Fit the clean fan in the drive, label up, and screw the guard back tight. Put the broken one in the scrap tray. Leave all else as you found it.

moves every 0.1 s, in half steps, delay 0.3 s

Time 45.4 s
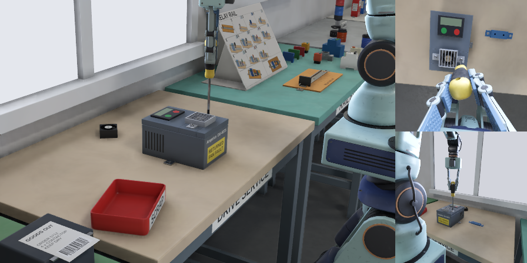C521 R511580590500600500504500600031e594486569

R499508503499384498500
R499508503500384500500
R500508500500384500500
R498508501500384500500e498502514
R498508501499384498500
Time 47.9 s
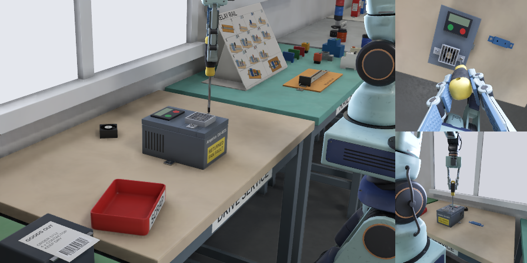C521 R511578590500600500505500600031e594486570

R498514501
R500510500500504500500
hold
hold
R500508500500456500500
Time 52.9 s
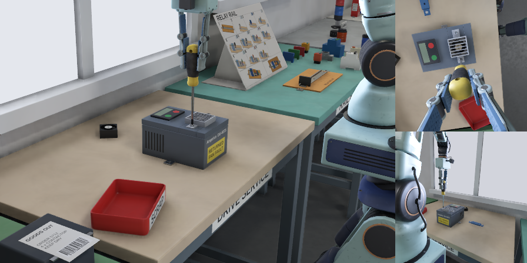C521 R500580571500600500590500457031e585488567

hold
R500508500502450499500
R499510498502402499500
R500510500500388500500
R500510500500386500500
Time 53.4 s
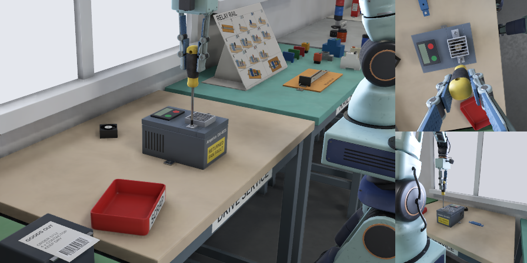C521 R500581571499600500592500461031e585488567

R500510500500384500500
R500510500500384500500
R501510502500384500500
R503510501498384501500
R501510502498384501500
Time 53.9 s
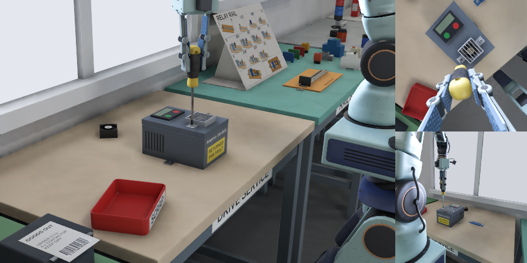C521 R500580571500600500580500561031e585488568

R501510502500384500500e498502516
R501510502500384500500
R501510502499384498500
R499510503499384498500
R499510503499382498500
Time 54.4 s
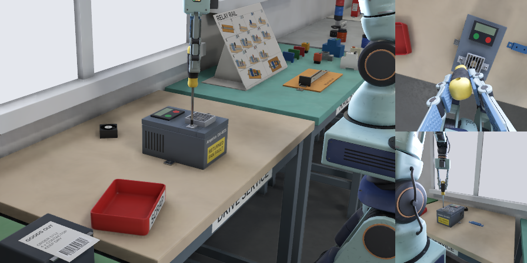C521 R501580572500600501484499599031e586488570

R499510503500384500500
R501510502500386500500
R499510503499384498500
R498510501499382498500
R498510501499384498500
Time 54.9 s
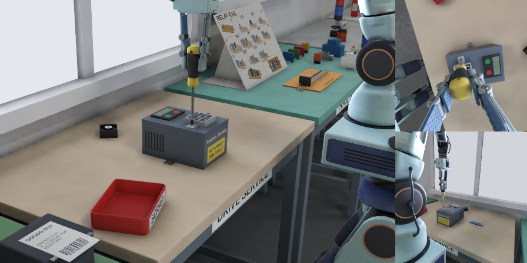C521 R500580572499600500406499533031e586488573

R498510501500386500500
R498510501500384500500
R498508501500396500500
R498496501499460498500
R501486502499532498500
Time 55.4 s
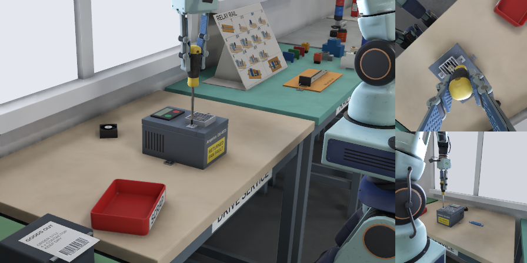C521 R500580572499600500426500433031e585489576

R504484500502582499500
R506494499502606499500
R504500500500616500500
R503502501500618500500
R502500499502618499500
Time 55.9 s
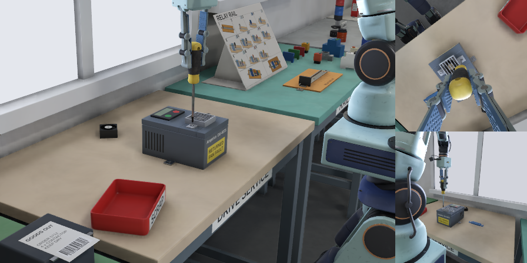C521 R500578572500600500419500441031e586489576

R501500497502618499500
R501500497500618500500
R501500497500616500500
R501500497500618500500
R499500498500620500500
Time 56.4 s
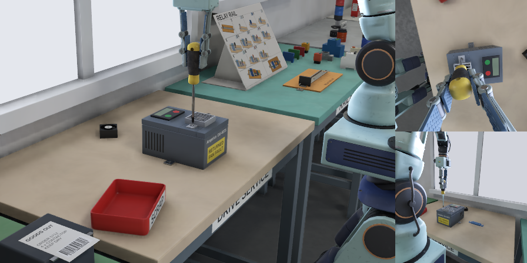C521 R501579572500600500412500547031e586488573

R499500498500618500500
R498500496500618500500
R498500496500620500500
R497500499500618500500
R497502499500616500500
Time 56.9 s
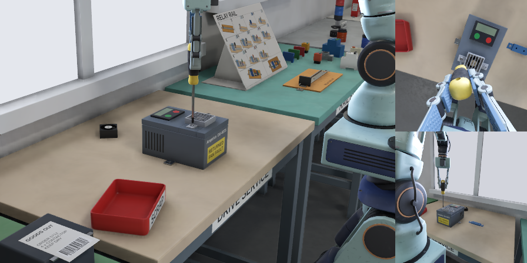C521 R501579571500600500503500600031e586488570

R497502499500618500500
R498500501502620499500
R496500502502618499500
R496502502500618500500
R498502501500608500500
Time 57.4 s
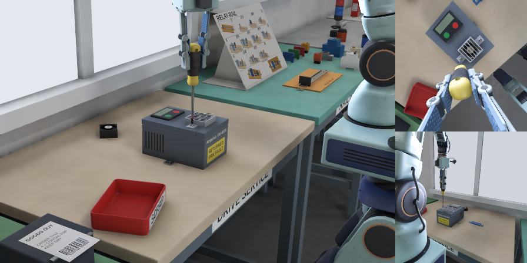C521 R500579571500600500592500540031e586488568

R501508502500568500500
R500514500501524502500
R500510500
hold
hold
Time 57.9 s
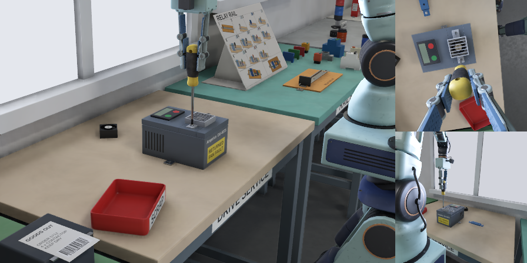C521 R500580571500600500590500456031e585488567

R500508500500452500500
R500508500500404500500
R500508500500384500500
R500508500500384500500
R502508499500384500500
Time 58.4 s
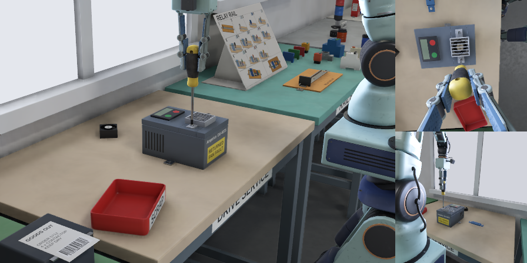C521 R500580571500600500598500478031e585488567

R502508499500384500500
R503508501500384500500e502500514
R501508502500384500500
R501508502499382498500
R501508502499384498500
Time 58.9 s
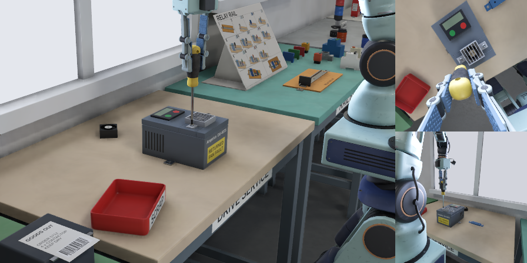C521 R500580571500600500566500575031e585488569

R501508502500384500500
R502508504500384500500
R501508502499384498500
R499508503499384498500
R499508503500384500500
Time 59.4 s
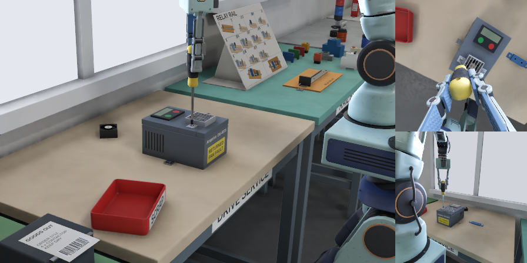C521 R501580572499600500464499593031e586488571

R501508502500384500500
R499508503500384500500
R499508503499384498500
R499508503501384497500
R498508501502384499500
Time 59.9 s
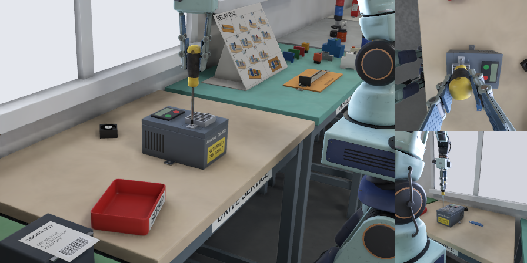C521 R500580572499600500401499512031e586488574

R498508501500386500500
R499506503500398500500e495506524
R499496503500462500500
R501484502502532499500
R503484501502580499500
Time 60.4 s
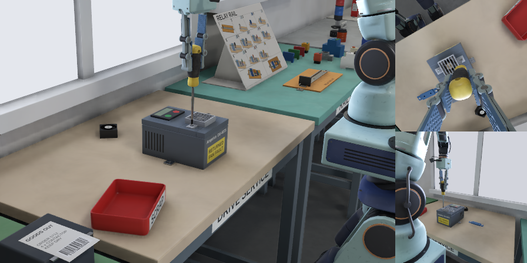C521 R500580572499600500441499419031e585489578

R506494499502606499500
R504502500500616500500
R502502499500618500500
R502500499500618500500
R503500497500618500500
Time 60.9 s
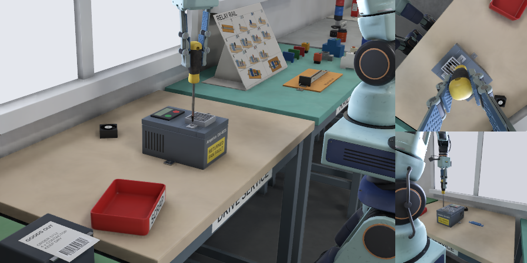C521 R500578573500600500408500460031e586489577

R503500497500618500500
R501500497500618500500
R499500498500618500500
R499500498500618500500
R498500496500618500500
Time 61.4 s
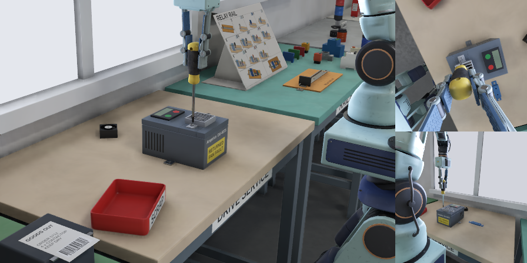C521 R501578572500600500424500565031e587488573

R498500496500616500500
R497500499500618500500
R497500499500618500500
R497502499500618500500
R497502499500618500500
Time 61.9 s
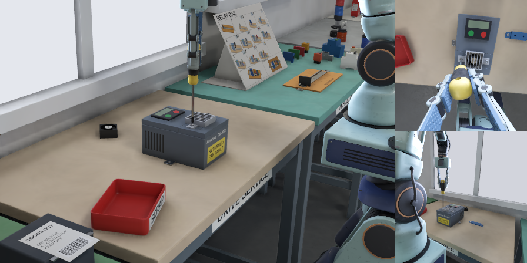C521 R501579571500600500526500597031e586488570

R498500501500618500500
R498500501500618500500
R498500501500618500500
R498502501500608500500
R499508503500568500500
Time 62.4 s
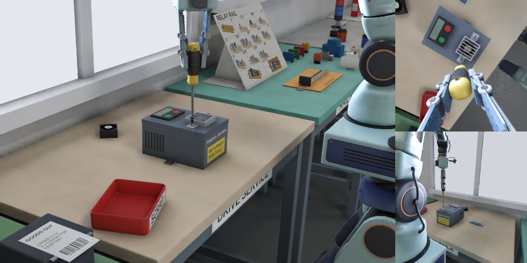C521 R500579571500600500598500518031e585488569

R501514502502524499500
R500510500
R502508499500500500500
hold
hold
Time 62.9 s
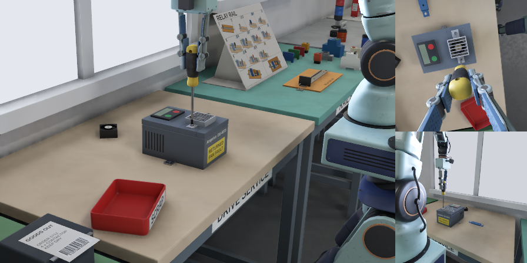C521 R500580572500600500590500456031e585488567

R500508500500450500500
R499508498500402500500
R499508498500386500500
R500508500500384500500
R502508499500384500500
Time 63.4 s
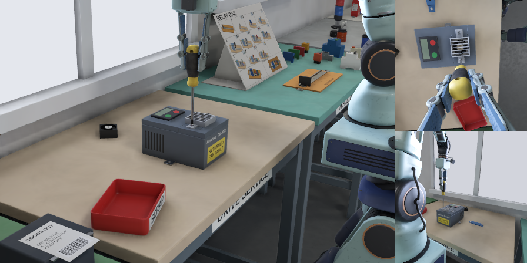C521 R500580571500600500598500479031e585488568

R502508499500384500500
R503508501500384500500
R501508502499384498500
R501508502499384498500
R503508501500384500500
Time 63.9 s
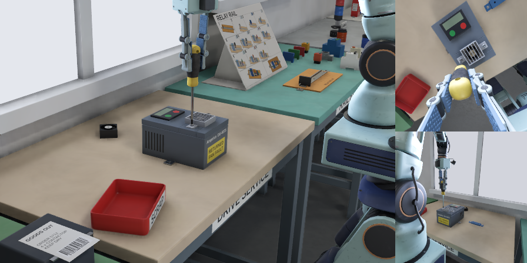C521 R500580571500600501565500576031e585488569

R503508503500384500500e503502516
R502508504499384498500
R500508504499384498500
R501508502499384498500
R501508502502384499500
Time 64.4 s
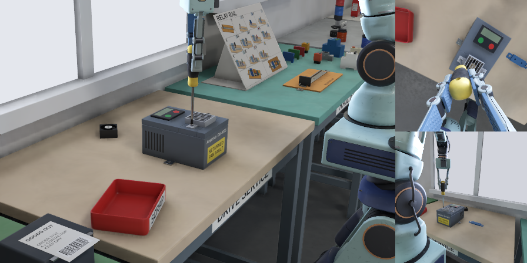C521 R501580572499600500464499593031e586488572

R499508503502384499500
R499508503499384498500
R499508503499386498500
R499508503502384499500
R498508501502384499500
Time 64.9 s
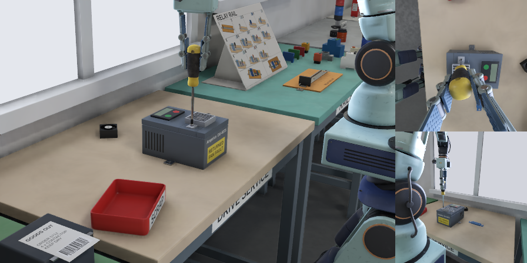C521 R500580572499600500401499512031e586489575

R499508503502384499500
R499506503500398500500
R499496503500460500500
R501484502502532499500
R503484501502582499500
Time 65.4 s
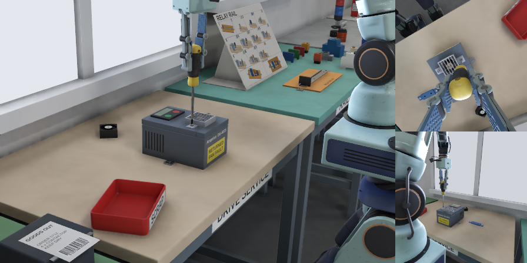C521 R500580572499600500441499419031e585489578

R506494499502606499500
R504502498500616500500
R502502499500618500500
R502500499500618500500
R502500499500618500500
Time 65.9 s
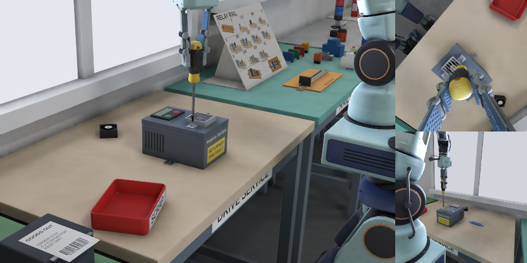C521 R500578573500600500408500460031e586489577

R501500497500618500500
R501500497500618500500
R501500497500618500500
R501500497500618500500
R499500498500618500500
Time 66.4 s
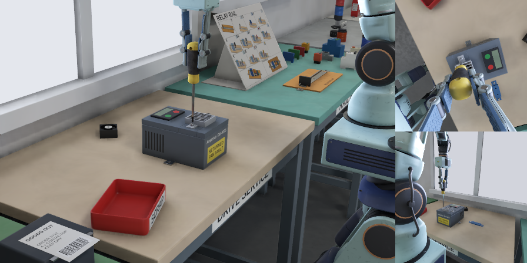C521 R501578572500600500424500565031e587488573

R498500496500618500500
R497500497500618500500
R497502499500618500500
R497502499500618500500
R498500501500616500500
